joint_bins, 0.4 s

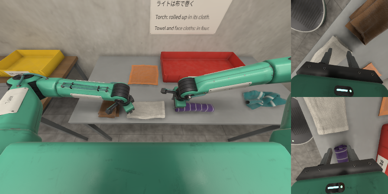R joints 100 45 -120 133 -115 69 3, 445 -181 102, 22 0 -98, 98 -1 22, 50. L joints 75 37 -96 130 61 -88 38, 421 108 83, 17 0 -98, 82 55 15, 50. Torso joints 647. Base. Head 0 55. Camera 127 0 627, 57 0 -82, 0 -100 0

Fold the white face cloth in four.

135 141 131 103 164 124 80 117 121 133 143 115 146 132 158 115 128 128 128 128 128 128
